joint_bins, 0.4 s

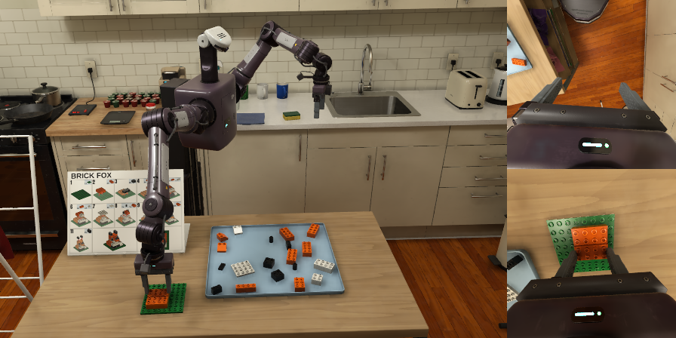R joints -7 111 -64 67 -22 42 -27, 176 -767 42, 0 -1 -100, -93 -36 0, 56. L joints 147 15 -131 88 -74 55 150, 498 120 354, 0 0 -100, 0 100 0, 110. Torso joints 755. Base. Camera 813 -1708 993, -29 85 -44, 95 31 -2

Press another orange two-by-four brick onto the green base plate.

124 123 132 123 127 127 127 108 128 127 128 127 128 129 128 255 128 128 128 128
